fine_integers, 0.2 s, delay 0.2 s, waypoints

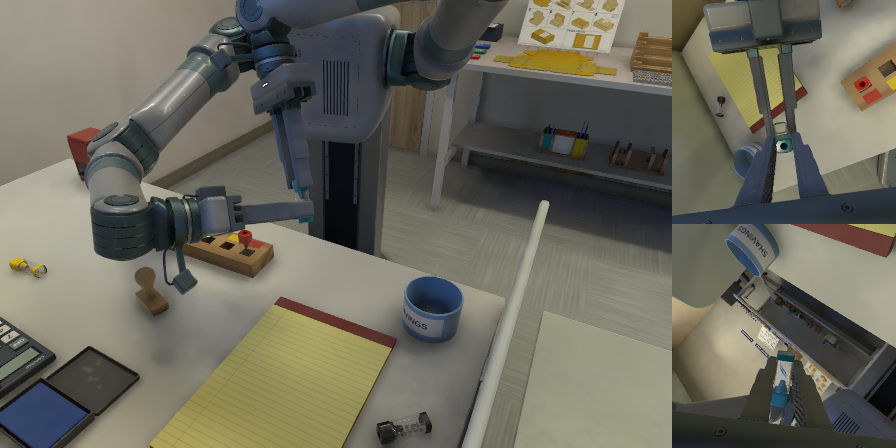R 556 119 160, -72 66 -19, -48 -68 -55, 21. L 531 107 200, 35 31 -88, -52 -72 -46, 21. Base. Camera 1122 355 531, -80 -25 -54, -30 95 1
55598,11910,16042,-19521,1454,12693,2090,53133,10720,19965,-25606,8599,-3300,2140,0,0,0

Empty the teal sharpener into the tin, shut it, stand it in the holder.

55194,11788,16332,-19564,1332,12672,0,53111,10953,19070,-24627,8570,-4964,40,16,-39,-1
